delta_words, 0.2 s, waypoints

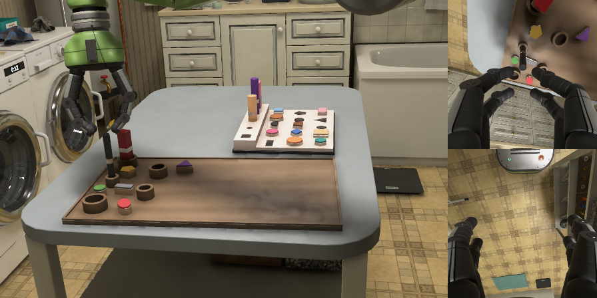R 554 274 768, 0 100 0, -94 0 34, 126, tips 18 -74 147, 18 74 147, -18 74 147, -18 -74 147. L -210 277 833, 3 97 -23, 99 0 14, 25, tips 19 20 146, 18 -20 146, -18 -20 146, -18 20 146. Base. Camera 401, -2 37 93, 100 5 0

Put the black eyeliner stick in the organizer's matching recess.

R right 0 L down 10 away 1 tipaway 0 close 2t500499500i500502500m500501500r500498500 B500500500
